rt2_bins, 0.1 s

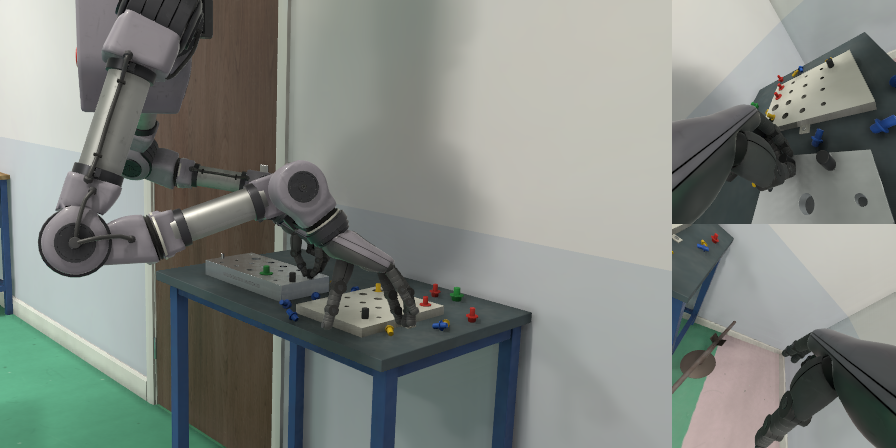R 335 -327 158, 1 -19 -98, 100 8 -1, 96, tips 15 -12 123, 26 105 124, 5 106 125, -16 106 122, -40 102 103. L 375 383 52, 9 -4 -100, -87 48 -9, 6, tips 15 -36 124, 21 -56 124, 5 -56 124, -12 -43 55, -28 -40 51. Base. Camera 64 -1372 500, 20 96 -18, 98 -20 3

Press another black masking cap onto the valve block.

0 128 128 128 128 128 128 0 128 128 128 128 128 128 128 128 128 128 128 128 128 128 128 128 128 131 128 128 128 255 128 128 128 128 128 128 128 128 128 128 128 128 128 128 128 128 128 128
